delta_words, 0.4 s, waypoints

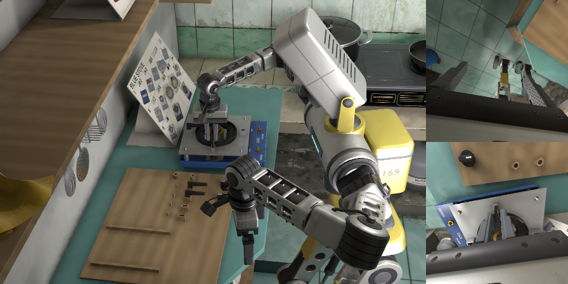R -61 1200 1600, 0 100 1, -100 0 7, 15. L 25 1017 947, 0 100 0, -11 0 99, 110. Base. Camera 1338, -3 61 79, 100 5 0

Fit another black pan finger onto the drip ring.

R left 33 up 29 near 72 ccw 26 tipleft 1 open 5 L right 0 B500500500
